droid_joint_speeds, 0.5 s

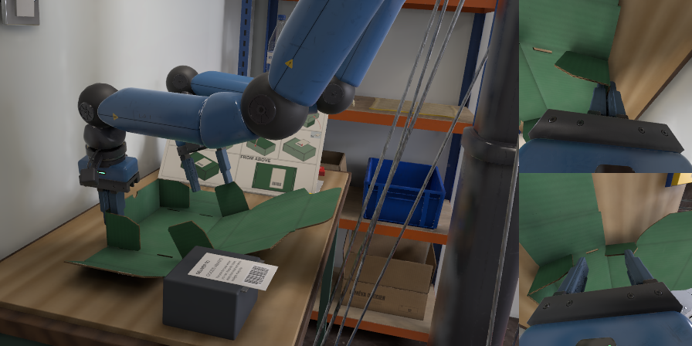R joints -9 13 82 11 -115 -79, 426 -119 90, -37 12 -92, -93 -4 37, 67. L joints -11 20 69 11 -87 -79, 547 84 61, 1 -19 -98, 100 1 1, 7. Torso joints 786. Base. Camera 85 901 437, 21 -93 -28, -97 -24 7

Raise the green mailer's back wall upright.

[-0.11, -0.51, 0.86, -0.10, 0.21, 0.13, 0.14, 0.00, -0.01, 0.01, 0.00, 0.00, 0.00, 1.00, 0.001, 0.000, 0.000, 0.000]
